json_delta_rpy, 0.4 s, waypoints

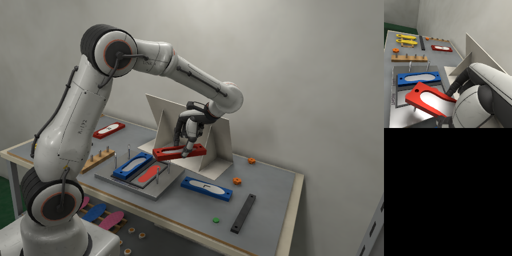R 551 -99 179, -15 16 -97, 65 76 2, 32, tips 21 30 176, 21 103 178, 9 64 89, -15 60 80, -32 60 72. Base. Camera -344 -496 683, 85 34 -39, 42 -90 11

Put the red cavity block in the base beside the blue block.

{"arm": {"position": {"x": -9.0, "y": 82.3, "z": -24.5}, "rotation": {"roll": 0.7, "pitch": 0.5, "yaw": 25.7}, "grip": 0.12, "thumb": {"thumb_x": 2.2, "thumb_y": 23.5, "thumb_z": -5.2}, "index": {"index_x": 2.8, "index_y": -22.8, "index_z": -5.0}, "middle": {"middle_x": 0.0, "middle_y": 0.1, "middle_z": 0.0}, "ring": {"ring_x": -0.2, "ring_y": -0.3, "ring_z": 0.2}, "little": {"little_x": 0.9, "little_y": -0.7, "little_z": 0.1}}, "base": {"forward": -0.1, "left": 0.0, "turn_left": 0.0}}
